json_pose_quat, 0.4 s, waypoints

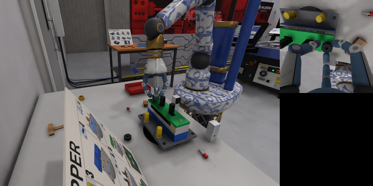R 490 50 124, 5 16 -99, -67 -72 -15, 32, tips 0 -24 147, 21 12 147, -21 12 147. Base. Camera 899 411 394, -60 -67 -44, -75 66 2
{"arm": {"position": [0.490, 0.050, 0.124], "rotation": [0.081, -0.928, 0.362, 0.006], "gripper": 0.032, "thumb": [0.000, -0.024, 0.147], "index": [0.021, 0.012, 0.147], "middle": [-0.021, 0.012, 0.147]}, "base": [0.000, 0.000, 0.000]}

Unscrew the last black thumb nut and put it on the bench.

{"arm": {"rotation": [0.075, -0.759, 0.646, 0.032], "gripper": 0.009, "thumb": [0.000, -0.015, 0.147], "index": [0.017, 0.010, 0.147], "middle": [-0.015, 0.008, 0.147]}}
